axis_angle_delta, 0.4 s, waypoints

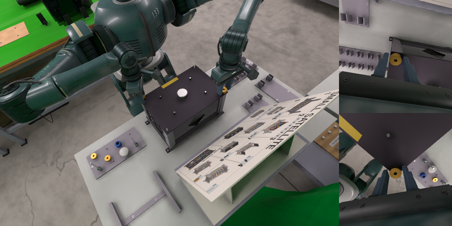R 270 -142 194, 0 0 -100, 85 -53 0, 32. L 447 127 193, 0 0 -100, -5 -100 0, 32. Base. Camera 731 -255 763, -49 23 -84, 57 81 -11

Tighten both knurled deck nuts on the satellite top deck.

right position: 0.0 0.0 0.0; rotation: -0.48 -0.47 0.74 0.1; gripper: 0.0
left position: -0.1 0.0 0.0; gripper: 0.0
base: 0.0 0.0 0.0
